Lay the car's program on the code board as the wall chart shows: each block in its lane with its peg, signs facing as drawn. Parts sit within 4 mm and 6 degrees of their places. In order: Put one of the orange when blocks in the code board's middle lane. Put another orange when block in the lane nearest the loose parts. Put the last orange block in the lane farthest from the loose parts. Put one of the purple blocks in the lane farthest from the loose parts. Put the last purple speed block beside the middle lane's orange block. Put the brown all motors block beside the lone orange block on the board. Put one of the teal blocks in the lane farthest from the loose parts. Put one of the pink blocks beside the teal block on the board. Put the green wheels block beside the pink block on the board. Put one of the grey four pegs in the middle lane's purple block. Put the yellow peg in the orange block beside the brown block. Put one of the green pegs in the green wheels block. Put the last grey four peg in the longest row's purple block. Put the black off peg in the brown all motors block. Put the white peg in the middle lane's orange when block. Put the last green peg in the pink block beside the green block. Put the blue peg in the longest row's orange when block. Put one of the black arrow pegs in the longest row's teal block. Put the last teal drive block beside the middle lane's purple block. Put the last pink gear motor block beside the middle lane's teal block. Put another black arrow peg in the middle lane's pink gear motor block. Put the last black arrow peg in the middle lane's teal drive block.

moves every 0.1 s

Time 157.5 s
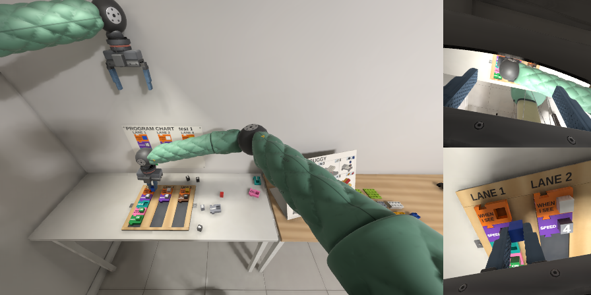C539 R406675371491599490600509501019e534582358 L416551399500600500600500501110e338515302

R475506510500501501500
R487504505
R497501502
R501499500
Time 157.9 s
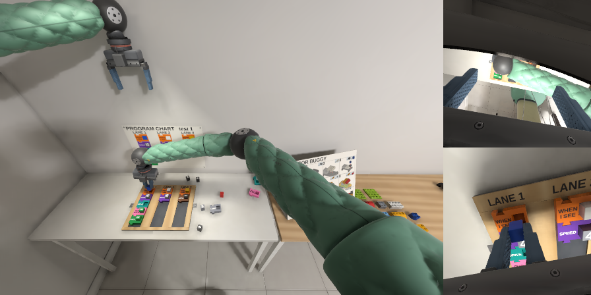C539 R401677373490599490599510500019e526585355 L416551399500600500600500501110e338515302

hold
hold
R501505499
R501511499
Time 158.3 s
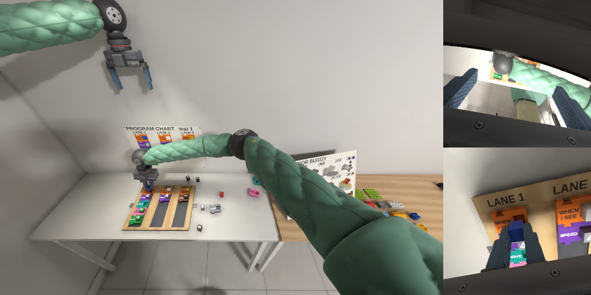C539 R401679373490599490600510500019e525586355 L416551399500600500600500501110e338515302

R501510499
R502505500
R504502501502500499500
R504502501503500498500
